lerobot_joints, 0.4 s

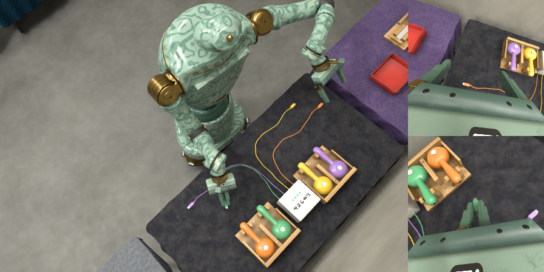R joints 33 -9 7 123 116 124 -38, 560 -304 79, 59 -25 -77, -41 -91 -1, 12. L joints 65 75 -42 141 -164 106 34, 501 332 198, 69 13 -71, 18 -98 -1, 110. Torso joints 206. Base. Camera 757 -466 1518, -31 18 -93, 62 78 -6
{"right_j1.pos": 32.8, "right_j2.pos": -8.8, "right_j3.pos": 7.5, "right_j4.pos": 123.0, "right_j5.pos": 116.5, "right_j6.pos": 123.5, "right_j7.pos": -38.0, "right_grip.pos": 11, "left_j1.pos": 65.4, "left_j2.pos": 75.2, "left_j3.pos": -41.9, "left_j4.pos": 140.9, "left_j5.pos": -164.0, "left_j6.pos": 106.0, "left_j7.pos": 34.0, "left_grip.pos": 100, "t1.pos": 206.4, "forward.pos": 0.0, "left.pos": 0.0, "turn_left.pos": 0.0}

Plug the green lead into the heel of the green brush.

{"right_j1.pos": 30.9, "right_j2.pos": -9.5, "right_j3.pos": 4.2, "right_j4.pos": 121.8, "right_j5.pos": 129.0, "right_j6.pos": 119.9, "right_j7.pos": -44.4, "right_grip.pos": 0, "left_j1.pos": 65.5, "left_j2.pos": 75.2, "left_j3.pos": -41.9, "left_j4.pos": 141.0, "left_j5.pos": -164.0, "left_j6.pos": 106.1, "left_j7.pos": 34.0, "left_grip.pos": 100, "t1.pos": 206.4, "forward.pos": 0.0, "left.pos": 0.0, "turn_left.pos": 0.0}
